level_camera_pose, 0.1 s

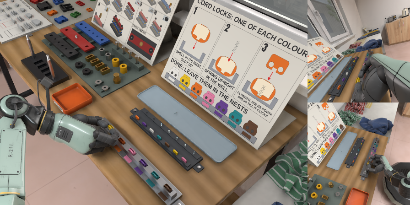R -125 671 585, 64 55 54, 64 0 -76, 7, tips 22 37 128, 24 73 130, 8 53 84, -14 50 74. Base. Camera 713, -1 70 72, 100 1 0
R469668396564555554564500424007t500500500i500500500m500500500r500500500 B500500500

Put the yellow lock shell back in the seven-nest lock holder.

R469668396564555554565500424004t500502499i500499499
